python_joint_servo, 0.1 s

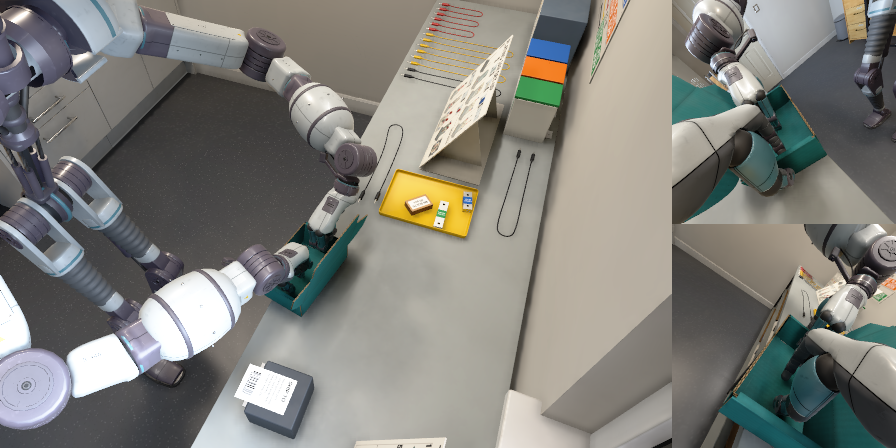R joints 77 33 -89 98 72 -41 -21, 606 65 804, 7 2 -100, 13 99 2, 15, tips 20 33 153, 23 83 155, 9 54 93. L joints 64 47 -63 88 100 -69 -75, 634 196 817, 1 -3 -100, 20 98 -3, 6, tips 23 -37 152, 25 -74 153, 9 -55 88. Torso joints 522. Base. Camera 960 -498 1878, -24 57 -79, 93 37 -1
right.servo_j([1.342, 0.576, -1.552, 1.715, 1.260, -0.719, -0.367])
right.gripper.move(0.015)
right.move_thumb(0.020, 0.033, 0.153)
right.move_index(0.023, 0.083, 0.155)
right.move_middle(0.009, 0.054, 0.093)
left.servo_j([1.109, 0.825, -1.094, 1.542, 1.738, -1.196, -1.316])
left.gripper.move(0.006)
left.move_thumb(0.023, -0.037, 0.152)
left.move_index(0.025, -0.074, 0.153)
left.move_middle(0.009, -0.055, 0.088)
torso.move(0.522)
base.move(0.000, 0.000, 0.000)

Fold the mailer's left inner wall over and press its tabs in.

right.servo_j([1.321, 0.581, -1.552, 1.704, 1.271, -0.687, -0.390])
right.gripper.move(0.018)
right.move_thumb(0.030, 0.030, 0.155)
right.move_index(0.023, 0.084, 0.155)
right.move_middle(0.009, 0.055, 0.092)
left.servo_j([1.112, 0.823, -1.093, 1.541, 1.739, -1.197, -1.315])
left.gripper.move(0.000)
left.move_thumb(0.024, -0.063, 0.145)
left.move_index(0.027, -0.058, 0.147)
left.move_middle(0.009, -0.055, 0.084)
torso.move(0.521)
